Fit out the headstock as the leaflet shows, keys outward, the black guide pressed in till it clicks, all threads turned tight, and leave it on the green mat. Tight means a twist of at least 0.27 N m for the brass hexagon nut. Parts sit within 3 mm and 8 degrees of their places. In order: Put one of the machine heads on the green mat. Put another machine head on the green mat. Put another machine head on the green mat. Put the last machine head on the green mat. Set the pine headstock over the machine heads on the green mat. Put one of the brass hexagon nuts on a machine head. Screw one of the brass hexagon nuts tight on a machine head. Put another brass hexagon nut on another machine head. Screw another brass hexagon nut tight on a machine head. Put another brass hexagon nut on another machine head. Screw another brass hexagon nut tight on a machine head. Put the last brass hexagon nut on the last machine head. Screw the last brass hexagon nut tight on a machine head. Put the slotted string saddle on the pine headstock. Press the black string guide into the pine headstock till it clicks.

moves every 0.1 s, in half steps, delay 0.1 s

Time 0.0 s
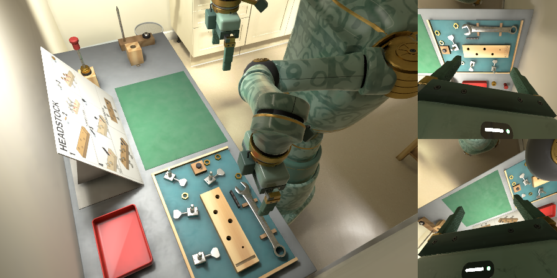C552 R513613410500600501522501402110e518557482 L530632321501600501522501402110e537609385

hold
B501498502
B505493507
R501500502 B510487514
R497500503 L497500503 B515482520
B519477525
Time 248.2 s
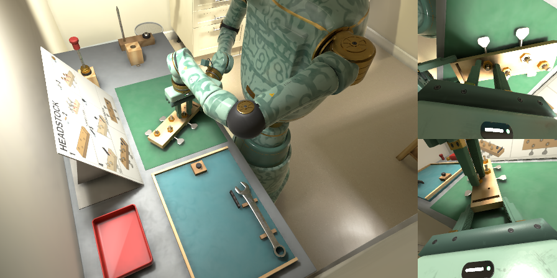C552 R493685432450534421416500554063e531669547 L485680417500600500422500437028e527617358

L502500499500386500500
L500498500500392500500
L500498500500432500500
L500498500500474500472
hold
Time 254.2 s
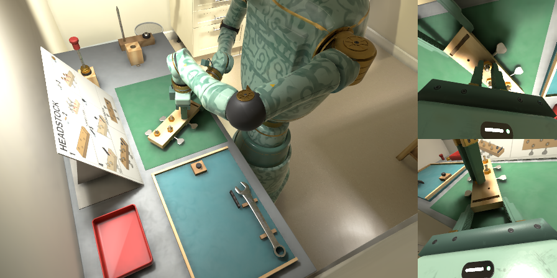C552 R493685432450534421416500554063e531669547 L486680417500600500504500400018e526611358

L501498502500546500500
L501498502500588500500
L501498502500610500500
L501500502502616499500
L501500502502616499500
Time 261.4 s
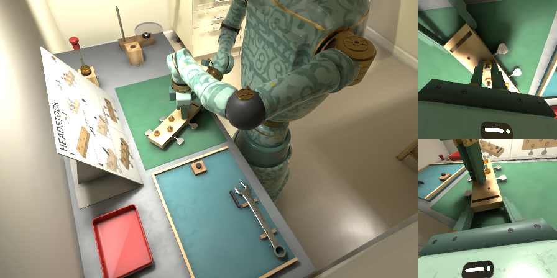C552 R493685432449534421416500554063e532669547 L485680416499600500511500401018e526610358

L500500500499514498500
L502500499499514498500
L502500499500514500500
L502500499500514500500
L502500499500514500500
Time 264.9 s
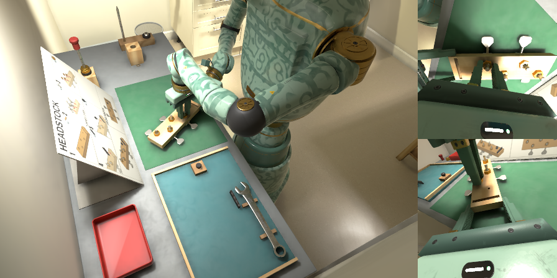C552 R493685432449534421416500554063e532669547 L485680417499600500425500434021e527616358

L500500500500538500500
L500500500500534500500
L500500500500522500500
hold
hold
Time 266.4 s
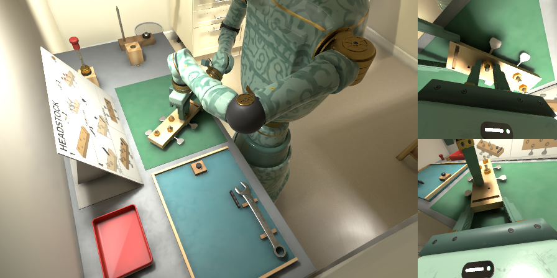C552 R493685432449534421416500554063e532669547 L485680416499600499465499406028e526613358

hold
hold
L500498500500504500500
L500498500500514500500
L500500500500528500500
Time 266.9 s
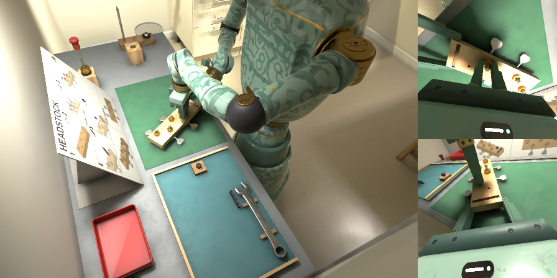C552 R493685432449534421416500554063e532669547 L485680416499600500466500406018e526613357

L500500500498536501500
R500500500500500500500 L500500500500498500500
hold
hold
hold
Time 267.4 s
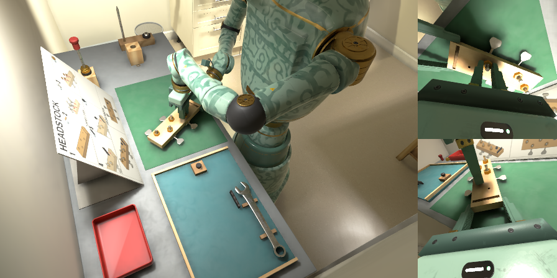C552 R493685432449534421416500554063e532669547 L485680417499600501460500408018e526614357

hold
L500500500500500500510
hold
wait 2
L502496501
L502478501
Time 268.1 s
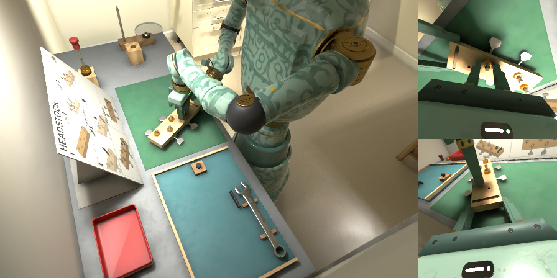C552 R493685432449534421416501554063e532669547 L485680416499600501460500408028e526614357

L501454498
L513448472500506500497
L533458439500514500500
L549478412499522498500
L555496403499526498500
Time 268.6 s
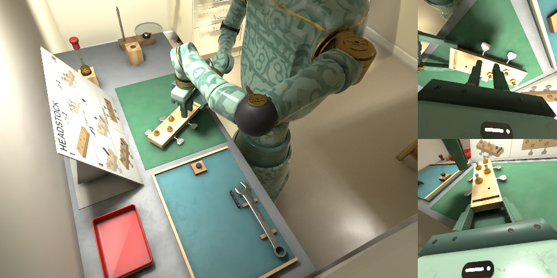C552 R493685432449534421416500554063e532669547 L490670408499600501454500411025e530607351

L559506397499528498500
L561510395499528498500e594520425
L561510395499528498500
L559510395499528498500
L559510395499528498500
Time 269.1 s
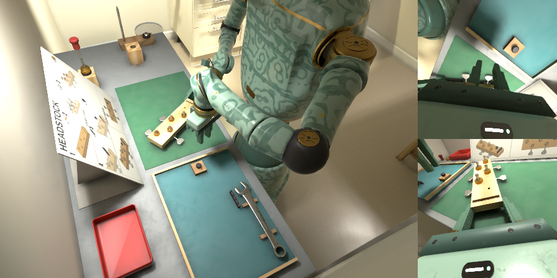C552 R493685432449534421416500554063e532669547 L505671381499600501433500426025e553610330

L559510395499526498500
L561510395499526498500
L557508396498526501500
L557508398498528501500
L555508403499526498500
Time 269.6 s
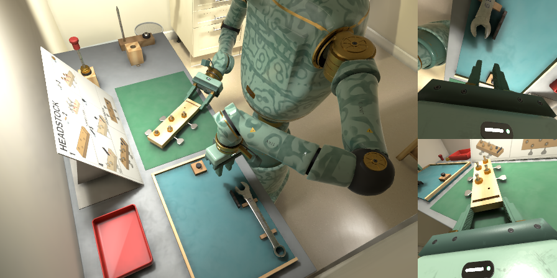C552 R493685432449534421416500554063e532669547 L520674353499600501417500444025e582611320

L545506420499520498500
L531504446498514501500
L517502471498508501500
L508502490
L501500498
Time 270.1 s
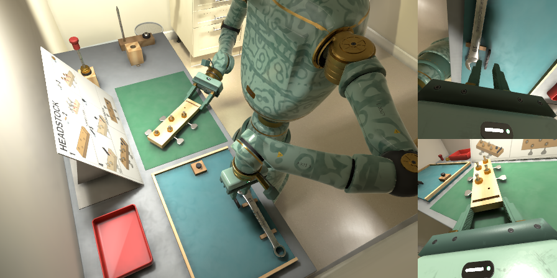C552 R493685432449534421416500555063e532669547 L528675338499600500410500457025e598610319

hold
L500498500500500500491
L500502500504500501500
L499506496509500504500
L499508496512500505500
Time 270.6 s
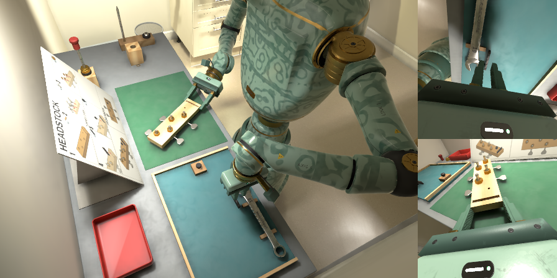C552 R493685432449534421416501555063e532669547 L528675337499600501410500457016e599610319

L501508496510500506500
L501510498510500506500
L500510500507500504500
L500510500507500502500
L500510500507500502500
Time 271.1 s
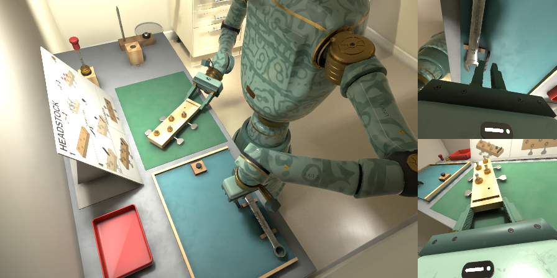C552 R493685432449534421416500555063e532669547 L528678336495599510410500457016e602611320

L501510498505500503500
L500510500
L499510502
L499512504
L501512502
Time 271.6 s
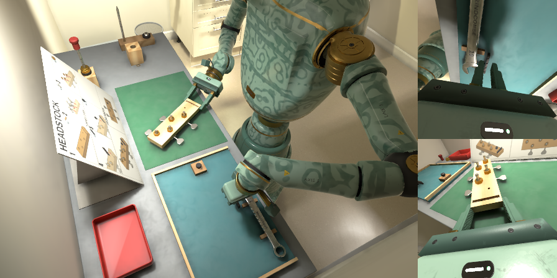C552 R493685432449534421416500555063e532669547 L528681336494599514410500457016e602611320

L501510502
L501510502
L501508502
L501506502
L501506502
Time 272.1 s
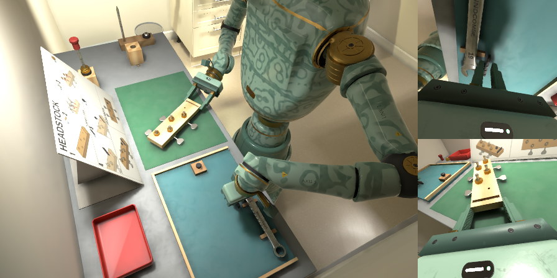C552 R493685432449534421416500555063e532669547 L528684337494599514410500457016e602612320

L500506500
L500508500
L501508502
hold
hold
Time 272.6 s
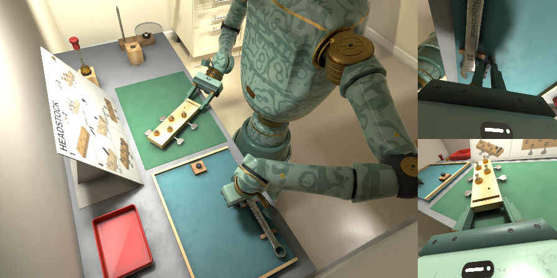C552 R493685432449534421416500555063e532669547 L528686337494599514410500457016e601613320

hold
L500498500500500500484
hold
hold
L500500500
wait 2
L500470500
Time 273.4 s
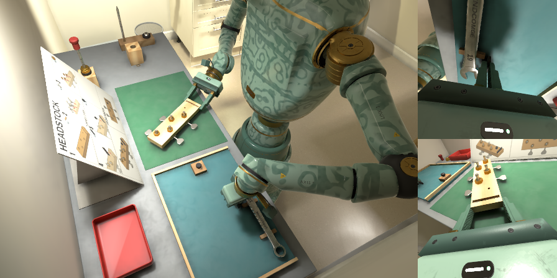C552 R493685432449534421416500555063e532669547 L528686337494599514410500457005e601613320

L499440502502500501500
L494418516502498501500
L486414539500494500500
L472440574499488498500
L460476604499482498500
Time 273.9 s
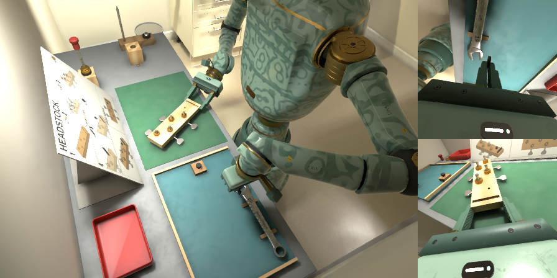C552 R493685432449534421416500555063e532669547 L526669342492599513411499454005e602609320

L454496620499480498500
L454498622500480500500e404506503
L456498622502480501500
L455498620502478501500
L456498622500478500500
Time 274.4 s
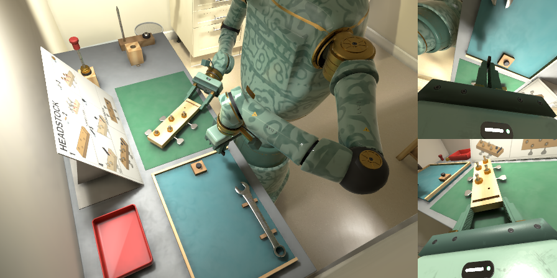C552 R493685432449534421416500555063e532669547 L516668371491599512420500440005e579611321

L455500620500480500500
L454500622501480502500
L454498620502480501500
L454498620502478501500
L455500620501478502500
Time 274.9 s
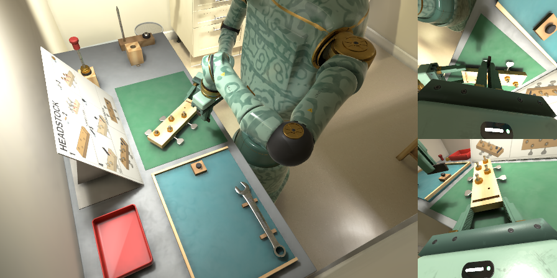C552 R493685432449534421416500554063e532669547 L503667406489599510434500425005e546610335

L456508615501480502500
L461520604502482501500
L474534567502488501500
L487542530e487542530
L496530507e502534506
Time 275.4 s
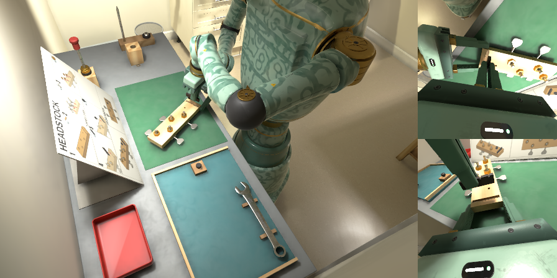C552 R493685432449534421416501554063e532669547 L494673431487599508446500416005e526610358

L500512500e502512499
hold
hold
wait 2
L500502500
L500506500500502500500
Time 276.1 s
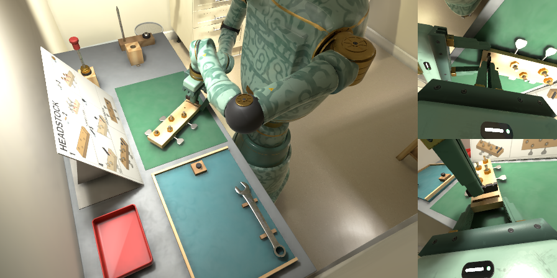C552 R493685432449534421416501554063e532669547 L494676431487599509446500416005e526614358

L501510502
L499512502500502500500
L499510502
L500506500
L502504499
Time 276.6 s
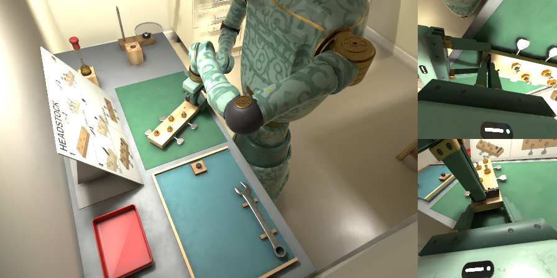C552 R493685432449534421416501554063e532669547 L493678431487599509445500417005e526616359

L502504499
L500504500
L500504500
L500504500
L500504500
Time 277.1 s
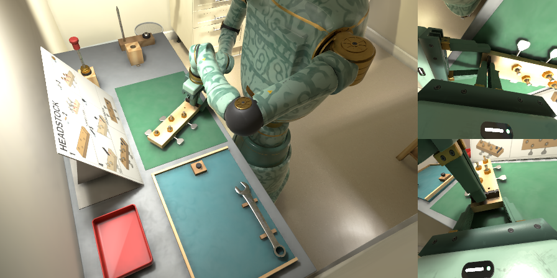C552 R493685432449534421416501554063e532669547 L493679431487599509445500417005e526617359

L500500500
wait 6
L502500501
hold
L502502501500502500500
L500502500
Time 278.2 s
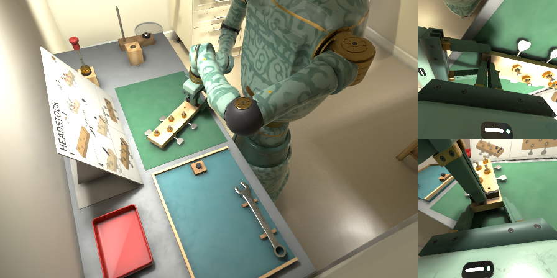C552 R493685432449534421416501554063e532669547 L494679431487599509445500417005e526617359

hold
hold
hold
L502502499
hold
L501502502
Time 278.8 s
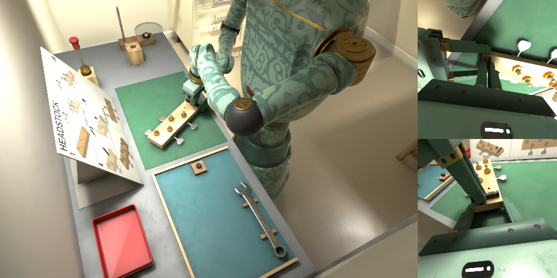C552 R493685432449534421416501554063e532669547 L494680431487599509444500417005e526617359

hold
hold
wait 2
L501502502500500500510
L501502502500500500509
hold
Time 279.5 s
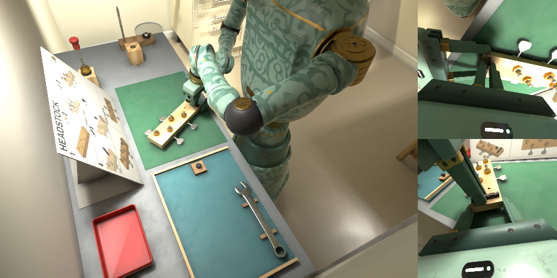C552 R493685432449534421416501554063e532669547 L494680432487599509445500417015e526618359

hold
L499496498
L499472498
L502448493500502500513
L506446459498512499500
L507462419493522498500
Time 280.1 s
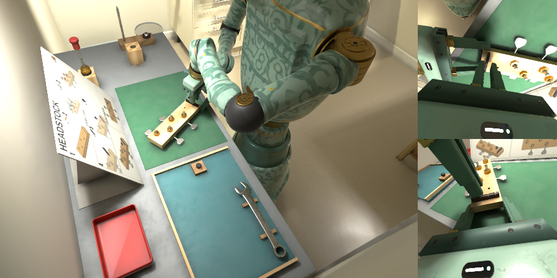C552 R493685432449534421416501554063e532669547 L494673430487599509443500418027e526614358

L511484394493530496500
L512500383492534494500
L512508381492534494500e568514430
L513508378492536494500
L514508376492536494500
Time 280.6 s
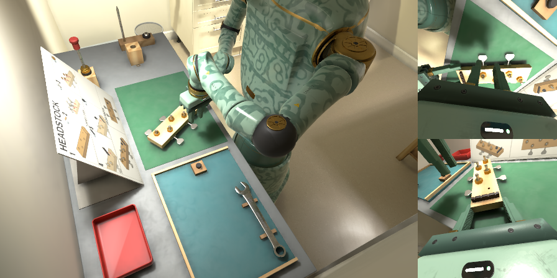C552 R493685432449534421416501554063e532669547 L496671401492600506422498437027e540611341

L511506379492534494500
L512508383492534494500
L511508387492532494500
L509506411495524495500
L506504438497518497500
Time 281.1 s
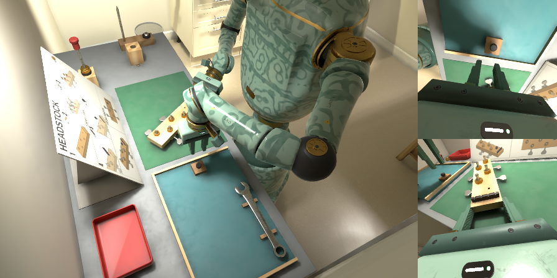C552 R493685432449534421416500555063e532669547 L499673371499600501407499464027e557613328

L504502470
L501500489
hold
hold
L501520504500502500500
L502538506
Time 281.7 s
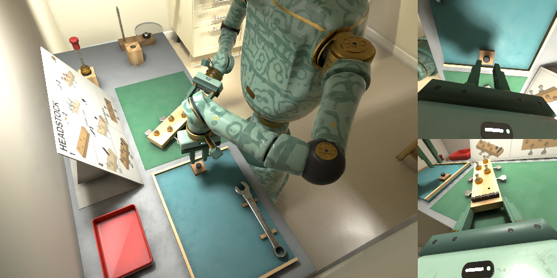C552 R493685432449534421416501555063e532669547 L499673365499600500405500469027e561613326

L502546506
L501544502498500501500
L500530500
L500512500
L501502502500500500500
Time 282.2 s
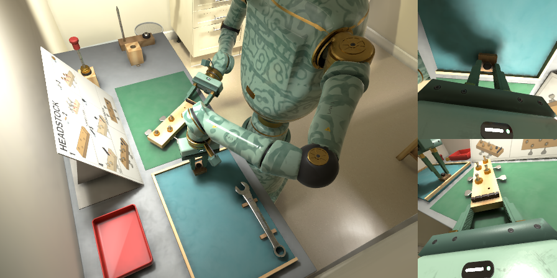C552 R493685432449534421416500555063e532669547 L500683366500600500405500470027e561619328

hold
L500500500
L502500499500500500473
hold
hold
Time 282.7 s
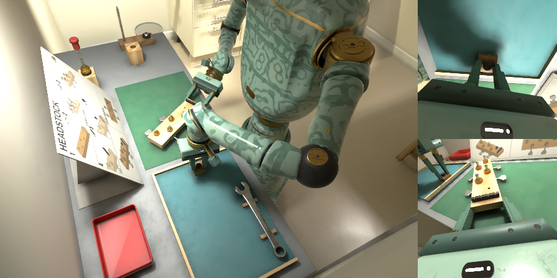C552 R493685432449534421416500555063e532669547 L500684366500600500405500470017e561619328

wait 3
L500496500
L500476500
L499452502
L496432518500504500500
L491428538500510500500
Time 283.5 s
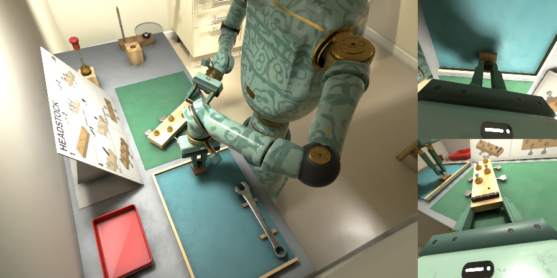C552 R493685432449534421416500555063e532669547 L500679366499600500405499470017e561617327

L483450569499518498500
L476480595499524498500
L473498609500526500500
L474500611502526499500
L476500610502526499500
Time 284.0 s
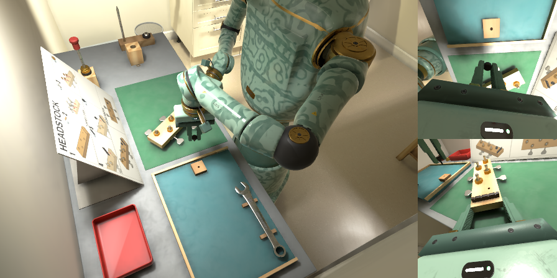C552 R493685432449534421416501555063e532670547 L496669382500600499401500484017e547611334

L476500610501526502500
L474498611501528502500e435512575
L473500607501526502500
L475510600500524500500
L478520589500522500500
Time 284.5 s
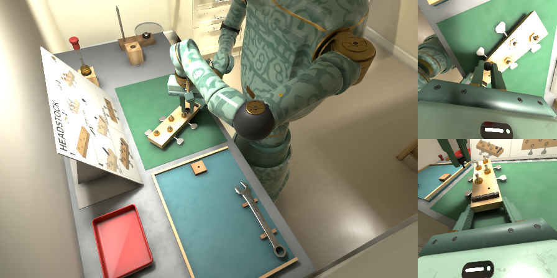C552 R493685432449534421416500554063e532669547 L488669414500600499401500511017e528612354

L486530557502514501500
L495536526502506501500
L499524504
hold
L500500500
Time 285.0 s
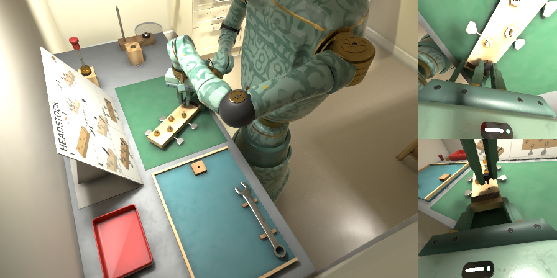C552 R493685432449534421416500554063e532669547 L485676427500600500402500522017e523618366

hold
hold
L502504499
L502508501
L502510501
L502508499
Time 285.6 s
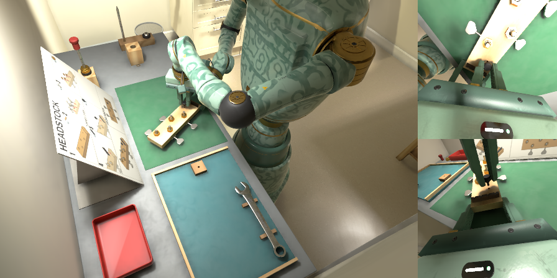C552 R493685432449534421416500554063e532669547 L485677427500600500402500522017e523619366

hold
L500502500
L500502500
L500504500
L500504500
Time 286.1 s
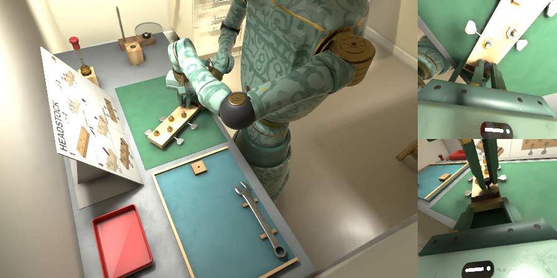C552 R493685432449534421416501554063e532669547 L486678428500600500402500522017e523620366

L500506500
L500506500
L500506500
L500504500
hold
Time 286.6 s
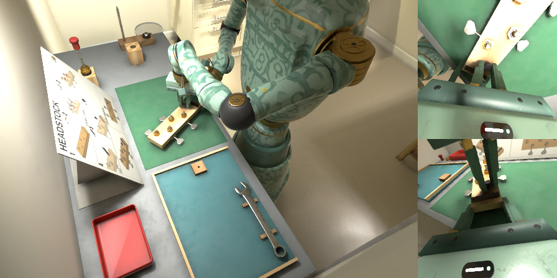C552 R493685432449534421416501554063e532669547 L486680427500600500402500521017e523621366

hold
L500502500
L500506500
L500508500
L502510499
L500514500
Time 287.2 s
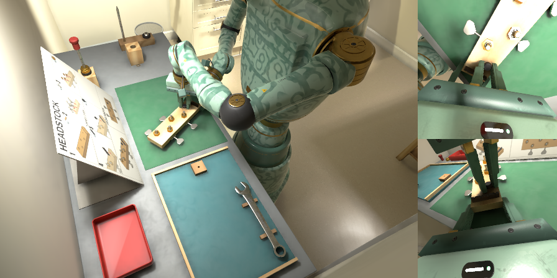C552 R493685432449534421416501555063e532669547 L486681427500600500402500521017e523621366

L500518500
hold
hold
L500510500
L500502500
L500498500
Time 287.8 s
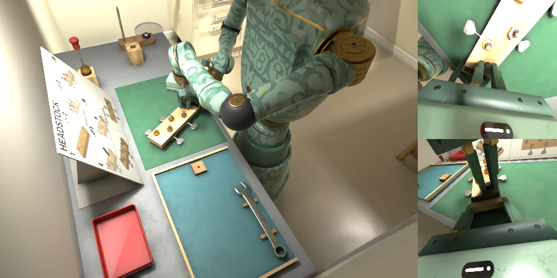C552 R493685432449534421416501555063e532669547 L486681428500600500402500521017e523621366

L500496500
hold
hold
hold
R500500500500500500517 L500496500501500502512
hold
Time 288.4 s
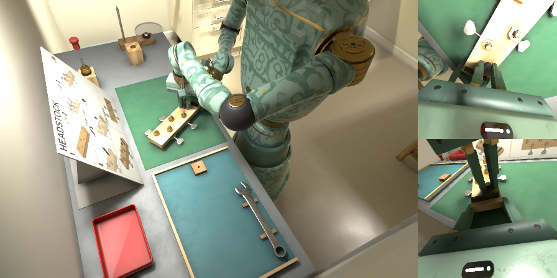C552 R493685432449534421416501554064e532669547 L486681427500600500402500521017e523621366

L500496500500500500500
hold
R502496501 L502496499
R510486508 L502476499
R519472509 L503452495
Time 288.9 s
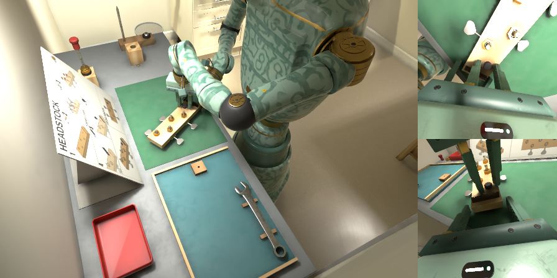C552 R494685432449534421416501555080e532669547 L486680427500600500402500521029e524621366

R524456498 L513436478
R523448486 L525432454500500500540
R513464486 L535440431502500499540e534464433
R505486495 L539454421499500498540e543474428
L525474448499500498540
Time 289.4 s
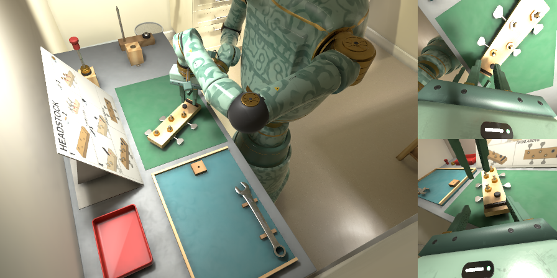C552 R498675431449535421416500555080e533670545 L491664416499600501402499521029e527610356

L509490481499500498540
L502500499499500498513
hold
L502500499
hold
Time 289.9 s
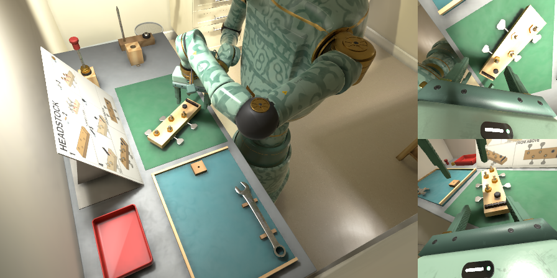C552 R498675431449534421416501555080e533671545 L493662412500600500402500521081e531608350

hold
hold
R502494499e492492502 L500494500e500484500
R502480499e476476504 L502480499e502454501
R500462500e466458505 L502462499e507430504
R501450502e464448504 L502450501e510420506
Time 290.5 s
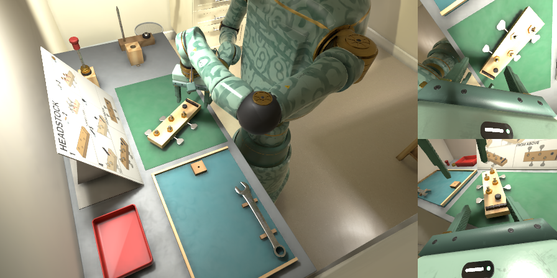C552 R498672431449534421416500555080e531669546 L493659412500600500402500521081e531604350

R500444500e467446501 L500444500e508418508
R500448500e471448501 L500448500e508428508
R500452500e475448500 L500452500e508436506
R502466499e480450503 L500464500e508448506
R500480500e485456504 L500480500e505464505
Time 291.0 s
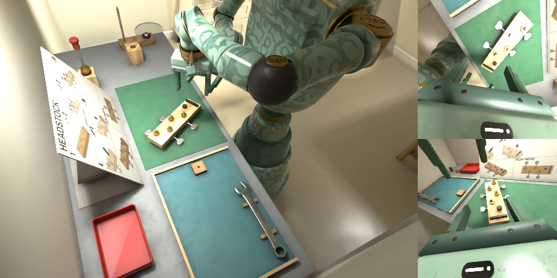C552 R498659431449534421416501555080e523655546 L493646412500600500402500522081e533584352

Re490478503 Le503484503
hold
hold
hold
R502498499
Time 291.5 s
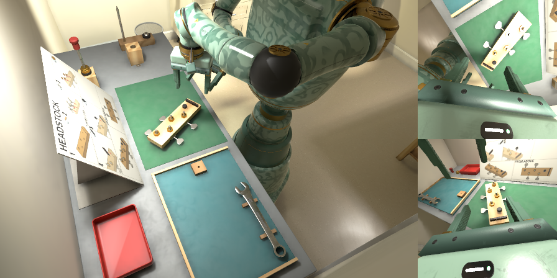C552 R498658431449535421416501555080e521649546 L493645412500600500402500522081e534579353

hold
hold
hold
hold
hold
